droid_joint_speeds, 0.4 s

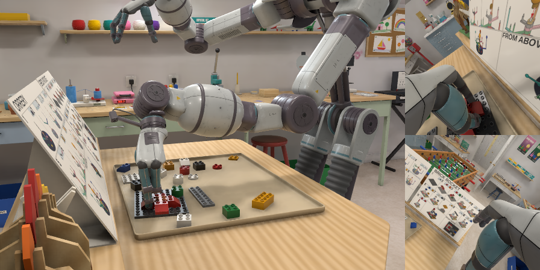R joints 66 57 -34 120 55 -94 43, 650 -300 426, 0 0 -100, 100 0 0, 119, tips 21 -14 152, 30 130 154, 6 130 155. L joints 46 0 -5 70 -35 -94 77, 805 286 36, 2 1 -100, -22 -98 -1, 13, tips 21 -34 153, 23 -80 155, 9 -56 79. Torso joints 543. Camera 1064 1140 390, -42 -88 -22, -90 43 -1

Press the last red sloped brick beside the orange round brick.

[-0.01, 0.00, 0.00, -0.01, 0.00, 0.00, 0.00, 0.00, 0.000, 0.000, 0.000, 0.000, 0.000, 0.000, 0.000, 0.000, 0.000, 0.00, 0.02, -0.03, -0.01, 0.03, -0.01, 0.02, 0.87, -0.003, 0.033, 0.008, -0.005, -0.038, 0.007, 0.000, 0.000, 0.000, 0.001]
